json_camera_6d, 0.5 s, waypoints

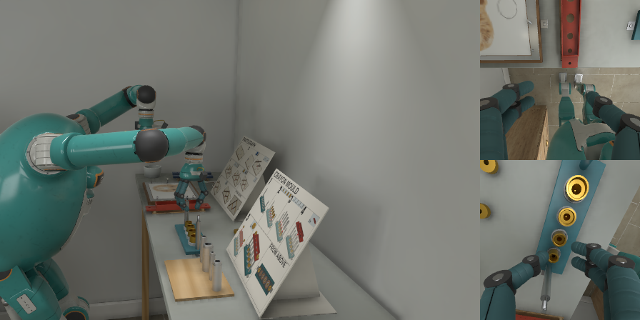R -163 153 1603, -6 99 15, -80 4 -60, 29, tips 0 -24 145, 12 23 146, -12 23 147. L -365 -17 1856, -4 98 18, 21 19 -96, 70, tips 0 44 146, 12 -43 147, -12 -43 147. Camera 1392, 4 -98 -19
{"right": {"position": [-0.163, 0.153, 1.603], "rotation": [0.598, 0.156, -0.786, -0.799, 0.037, -0.600], "gripper": 0.029, "thumb": [0.000, -0.024, 0.145], "index": [0.012, 0.023, 0.146], "middle": [-0.012, 0.023, 0.147]}, "left": {"position": [-0.365, -0.017, 1.856], "rotation": [0.977, 0.000, 0.214, 0.210, 0.188, -0.959], "gripper": 0.070, "thumb": [0.000, 0.044, 0.146], "index": [0.012, -0.043, 0.147], "middle": [-0.012, -0.043, 0.147]}}

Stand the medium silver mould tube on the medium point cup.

{"right": {"position": [-0.113, 0.133, 1.423], "rotation": [0.769, 0.148, -0.622, -0.638, 0.110, -0.762], "gripper": 0.029, "thumb": [0.000, -0.024, 0.146], "index": [0.012, 0.023, 0.146], "middle": [-0.012, 0.023, 0.147]}, "left": {"position": [-0.364, -0.018, 1.856], "rotation": [0.977, 0.000, 0.214, 0.210, 0.189, -0.959], "gripper": 0.070, "thumb": [0.000, 0.044, 0.146], "index": [0.012, -0.043, 0.147], "middle": [-0.012, -0.043, 0.147]}}
